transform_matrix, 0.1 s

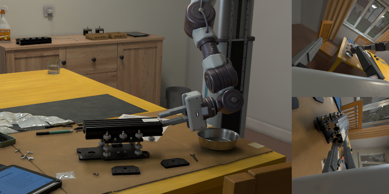R 377 -615 88, -24 -94 -23, -4 -22 97, 17. L 602 88 359, 29 -95 -7, -93 -30 23, 104. Camera 1569 -1296 521, -85 45 -26, 46 89 3
right matrix: 0.969 -0.039 -0.245 0.377 -0.247 -0.224 -0.943 -0.615 -0.018 0.974 -0.227 0.088; gripper: 0.017
left matrix: 0.240 -0.926 0.292 0.602 0.001 -0.301 -0.954 0.088 0.971 0.230 -0.071 0.359; gripper: 0.104

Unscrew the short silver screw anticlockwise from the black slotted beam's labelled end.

right matrix: 0.836 -0.494 -0.238 0.376 -0.317 -0.081 -0.945 -0.615 0.448 0.866 -0.224 0.088
left matrix: 0.239 -0.926 0.292 0.603 0.001 -0.301 -0.954 0.088 0.971 0.229 -0.071 0.359
